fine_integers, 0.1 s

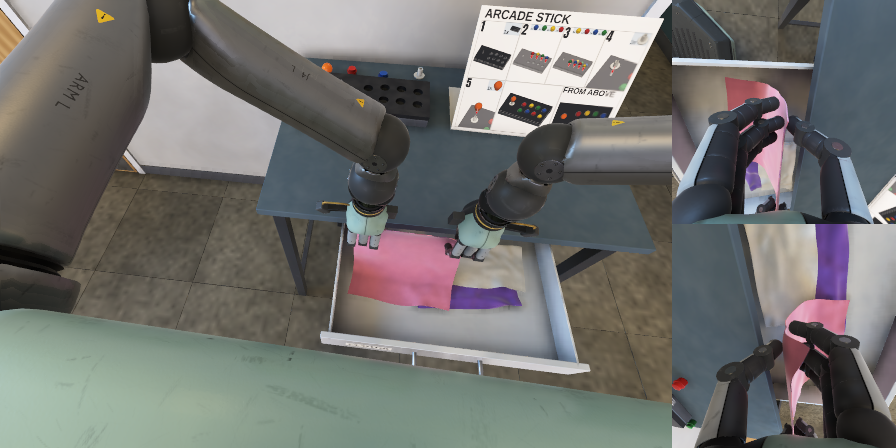R 468 -213 863, 17 1 -98, -98 0 -17, 0, tips 0 -10 145, 23 15 146, 0 7 146, -23 14 146. L 466 -5 862, 17 0 -99, 99 -1 17, 0, tips 0 10 145, 23 -14 146, 0 -7 145, -23 -14 146. Base. Head 8 60. Camera 122 8 1477, 49 7 -87, 14 -99 0
46757,-21313,86338,-21222,21297,-1775,0,0,-1011,14476,2303,1461,14643,0,690,14556,-2303,1409,14632,46613,-534,86183,21408,21274,1868,0,0,1036,14499,2303,-1424,14625,0,-679,14520,-2303,-1444,14623,0,0,0,1388,10447

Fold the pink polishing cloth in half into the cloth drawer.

46764,-21315,86365,-21222,21297,-1775,0,0,-828,14369,2303,1470,14638,0,396,14430,-2303,1446,14638,46605,-515,86185,21410,21276,1872,0,0,832,14422,2303,-1459,14616,0,-363,14363,-2303,-1396,14608,1,-18,3,1374,10423
